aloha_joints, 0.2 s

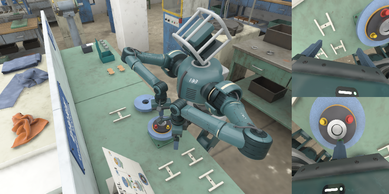R joints 112 14 -103 124 -77 72 39, 282 -1 139, 1 2 -100, 91 -41 0, 0. L joints 117 58 -106 135 -75 86 39, 311 198 177, 1 1 -100, -59 -81 -1, 110. Torso joints 370. Base. Camera 659 649 912, -31 -71 -63, -89 45 -6
[2.049, 1.009, -1.848, 2.361, -1.309, 1.493, 0.673, 1.00, 1.947, 0.252, -1.805, 2.158, -1.340, 1.249, 0.677, 0.00, 0.370, 0.000, 0.000, 0.000]

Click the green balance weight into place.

[2.054, 1.009, -1.844, 2.361, -1.303, 1.496, 0.674, 1.00, 1.964, 0.263, -1.777, 2.159, -1.306, 1.269, 0.667, 0.00, 0.369, 0.000, 0.000, 0.000]
